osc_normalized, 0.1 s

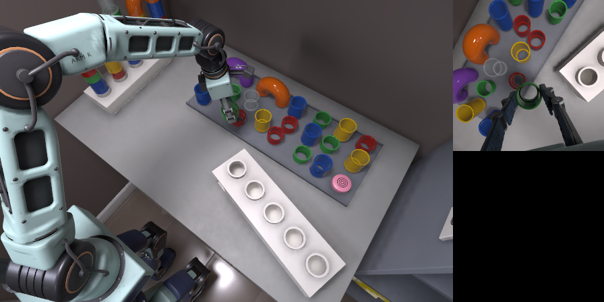R 584 11 144, 11 -11 -99, -70 -72 0, 54. Base. Camera 223 -290 827, 32 29 -90, 60 -80 -5

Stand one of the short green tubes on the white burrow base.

[-0.070, -0.119, -0.007, -0.002, 0.003, 0.052, 0.33, 0.000, 0.000, 0.000]
